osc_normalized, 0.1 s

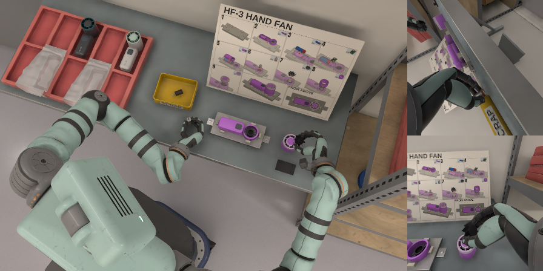R 580 -245 103, 8 72 -69, 99 -12 -1, 30, tips 13 16 105, 17 59 105, 3 59 105. L 462 83 22, 62 68 -39, -74 67 0, 11, tips 12 -27 104, 18 -50 105, 3 -51 105. Base. Camera 146 -215 1263, 24 18 -95, 56 -83 -2

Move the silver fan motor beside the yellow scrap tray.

[0.000, 0.000, 0.000, 0.000, 0.000, 0.000, 0.61, 0.000, 0.000, 0.000, 0.000, 0.000, 0.000, 0.000, 0.000, 0.000, 0.001, -0.003, -0.015, 0.002, -0.004, -0.012, 0.75, 0.000, 0.026, 0.006, 0.001, -0.019, 0.006, 0.001, -0.013, 0.007, 0.000, 0.000, 0.000]
